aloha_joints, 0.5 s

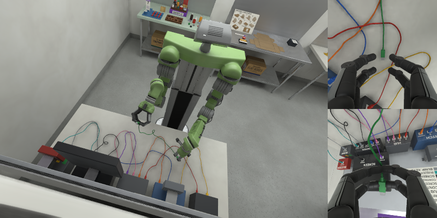R joints 5 -21 64 120 114 145 35, 478 -261 330, 76 -18 -62, 24 97 1, 0, tips 18 -6 129, 18 4 131, -18 11 128, -18 -13 129. L joints -18 -10 79 41 125 144 101, 496 57 88, -2 -2 -100, -76 65 0, 28, tips 19 22 146, 18 -22 146, -18 -22 146, -18 22 146. Torso joints 724. Base. Camera 893 -119 1124, -59 -2 -81, -23 96 14
[-0.312, -0.168, 1.380, 0.711, 2.173, 2.512, 1.756, 0.23, 0.019, 0.022, 0.146, 0.018, -0.022, 0.146, -0.018, -0.022, 0.146, -0.018, 0.022, 0.146, 0.081, -0.359, 1.110, 2.099, 1.998, 2.536, 0.615, 0.00, 0.018, -0.006, 0.129, 0.018, 0.004, 0.131, -0.018, 0.011, 0.128, -0.018, -0.013, 0.129, 0.724, 0.000, 0.000, 0.000]

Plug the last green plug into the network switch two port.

[-0.381, -0.213, 1.165, 0.883, 2.284, 2.313, 1.948, 0.23, 0.019, 0.023, 0.146, 0.018, -0.022, 0.146, -0.018, -0.022, 0.146, -0.018, 0.022, 0.147, 0.081, -0.358, 1.108, 2.099, 1.999, 2.535, 0.616, 0.00, 0.018, 0.015, 0.111, 0.018, -0.028, 0.098, -0.018, -0.020, 0.102, -0.018, 0.020, 0.102, 0.724, 0.000, 0.000, 0.000]
